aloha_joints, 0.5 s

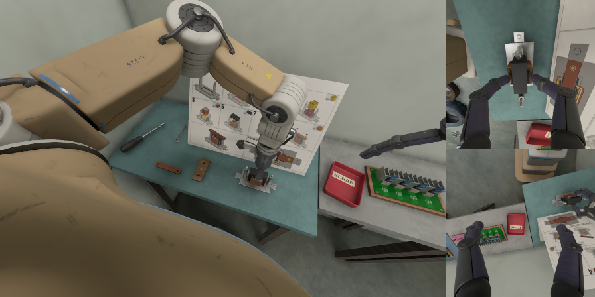R joints 136 15 -117 98 -70 41 79, 381 -169 1226, 0 0 -100, 0 100 0, 126, tips 0 -74 146, 0 74 147. L joints 95 2 -115 90 -65 5 12, 366 85 978, 0 0 -100, 97 25 0, 36, tips 0 26 146, 0 -26 147. Torso joints 638. Base. Head 34 55. Camera 77 39 1497, 48 32 -82, 55 -83 0
[1.663, 0.034, -2.010, 1.568, -1.131, 0.088, 0.218, 0.28, 0.000, 0.026, 0.146, 0.000, -0.026, 0.147, 2.366, 0.262, -2.049, 1.709, -1.229, 0.719, 1.385, 1.00, 0.000, -0.074, 0.146, 0.000, 0.074, 0.147, 0.638, 0.000, 0.000, 0.000, 0.586, 0.954]

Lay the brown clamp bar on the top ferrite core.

[1.742, 0.058, -1.951, 1.627, -1.188, 0.144, 0.249, 0.28, 0.000, 0.026, 0.146, 0.000, -0.027, 0.147, 2.367, 0.262, -2.049, 1.709, -1.229, 0.718, 1.386, 1.00, 0.000, -0.074, 0.146, 0.000, 0.074, 0.147, 0.639, 0.000, 0.000, 0.000, 0.585, 0.954]
